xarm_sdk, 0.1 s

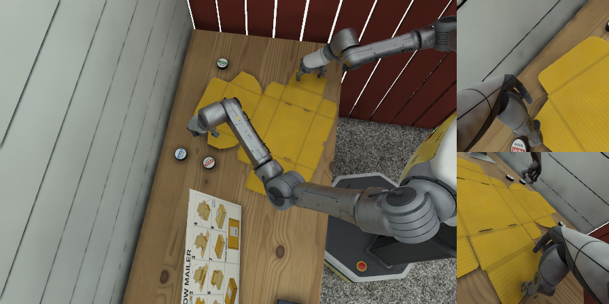R 592 -178 34, 0 0 -100, 72 70 0, 45, tips 12 8 133, 16 93 135, 6 47 80, -11 44 72. L 747 273 62, -25 -7 -97, -93 -28 26, 24, tips 15 -22 122, 17 -78 124, 7 -47 80, -11 -43 72. Base. Camera 260 577 1388, 26 -21 -94, -76 -65 -7
right.set_servo_cartesian([592.2, -178.3, 33.5, -180.0, -0.1, 134.4])
right.set_gripper_position(370)
right.move_thumb(11.8, 8.4, 132.9)
right.move_index(16.1, 93.1, 134.7)
right.move_middle(6.4, 46.5, 80.2)
right.move_ring(-10.7, 43.6, 71.8)
left.set_servo_cartesian([747.2, 272.5, 61.8, 165.0, 0.2, -73.5])
left.set_gripper_position(197)
left.move_thumb(15.0, -22.2, 122.5)
left.move_index(17.0, -78.2, 123.6)
left.move_middle(6.7, -46.8, 80.1)
left.move_ring(-10.6, -43.4, 71.6)
base.move(0.0, 0.0, 0.0)

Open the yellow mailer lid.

right.set_servo_cartesian([591.7, -178.8, 19.3, -180.1, 0.0, 134.4])
right.set_gripper_position(368)
right.move_thumb(11.5, 8.5, 132.9)
right.move_index(16.1, 93.3, 134.7)
right.move_middle(6.4, 46.5, 79.8)
right.move_ring(-11.4, 43.6, 71.3)
left.set_servo_cartesian([747.3, 272.9, 54.5, 165.0, 0.2, -73.5])
left.set_gripper_position(194)
left.move_thumb(14.7, -21.5, 122.4)
left.move_index(17.0, -78.4, 123.6)
left.move_middle(6.7, -46.9, 81.0)
left.move_ring(-10.9, -43.4, 72.1)
base.move(-0.2, -0.1, 0.0)
